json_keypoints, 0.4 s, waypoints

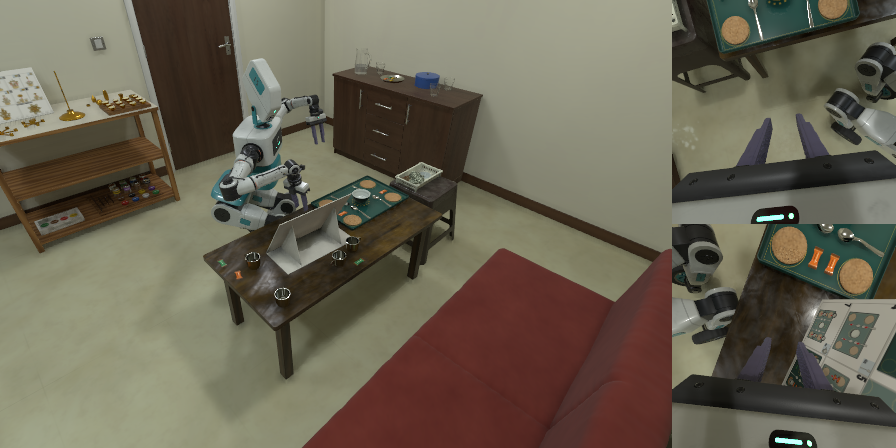R 335 -327 145, 11 20 -97, 89 -45 1, 48. L 335 329 218, 18 -19 -96, -71 -71 0, 45. Base. Camera 675 -1947 1245, -8 80 -59, 99 11 2
{"right": {"points": [322.1, -350.7, 262.1, 304.6, -311.8, 145.0, 365.0, -342.4, 145.3]}, "left": {"points": [312.9, 351.3, 334.1, 312.1, 306.0, 218.4, 357.9, 351.7, 218.3]}, "base": [0.0, 0.0, 0.000]}

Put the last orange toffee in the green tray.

{"right": {"points": [280.7, -433.0, 270.3, 287.0, -392.3, 152.6, 317.0, -453.1, 152.7]}, "left": {"points": [312.9, 351.1, 334.1, 312.1, 306.0, 218.3, 357.9, 351.7, 218.2]}}
